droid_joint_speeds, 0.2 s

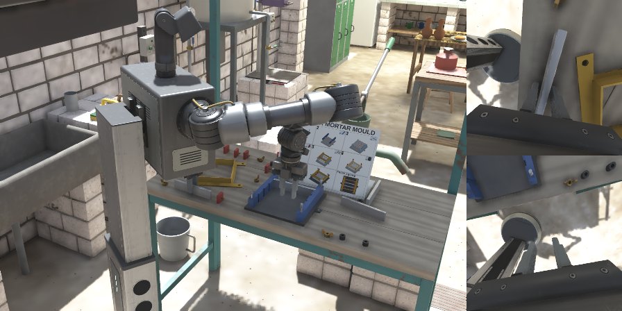R joints 103 27 -121 129 -63 -6 -25, 401 -200 1072, 0 0 -100, 53 -85 0, 32. L joints 62 46 -118 127 -58 -43 101, 261 292 883, 0 0 -100, 88 48 0, 24. Torso joints 918. Base. Camera -505 -1402 1933, 45 78 -43, 87 -49 1

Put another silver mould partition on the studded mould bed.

[0.00, -0.01, 0.00, -0.01, 0.00, 0.01, 0.00, 0.71, 0.00, 0.01, 0.00, -0.01, 0.01, 0.01, -0.02, 0.78, 0.000, 0.000, 0.000, 0.00]
